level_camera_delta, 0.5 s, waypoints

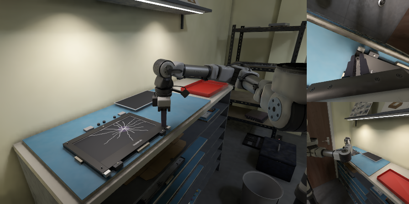R 36 334 627, 0 100 0, -3 0 -100, 11. Base. Camera 376, -1 36 93, 100 2 0

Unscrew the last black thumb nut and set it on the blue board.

R499501500500554500510 B500500500
